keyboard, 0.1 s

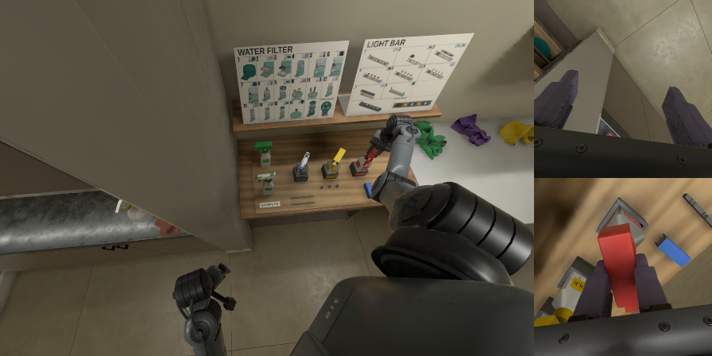R 524 819 528, 0 100 0, 82 0 -58, 28. L -173 738 -34, 0 100 0, -64 0 -77, 94. Base. Head -50 65. Camera 1886, 0 90 43, 100 0 0

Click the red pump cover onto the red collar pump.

R> r1 x28
